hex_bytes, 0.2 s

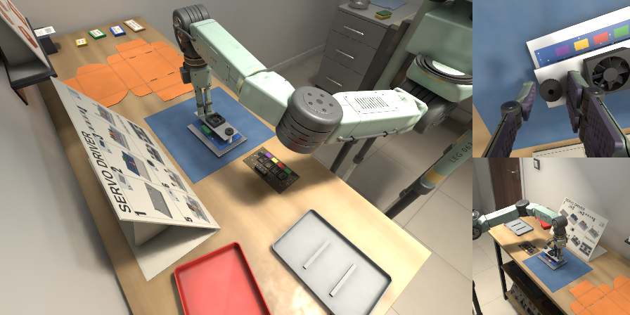R -102 484 592, 0 100 0, 38 0 -92, 36. Base. Camera 564, 1 78 62, 100 -1 0

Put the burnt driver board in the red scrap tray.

81D8517477FC7FF74BB24800800800
